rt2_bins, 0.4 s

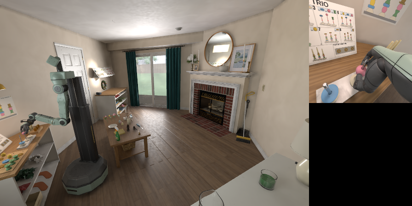R 234 -510 118, 32 -8 -95, -25 -97 0, 17, tips 23 31 129, 23 80 131, 8 54 76, -14 52 67. Base. Camera 1353 1292 853, -94 -16 -29, -15 99 -4

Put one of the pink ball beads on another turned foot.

0 128 128 91 128 128 128 250 128 128 128 128 128 128 128 128 128 128 128 128 128 128 128
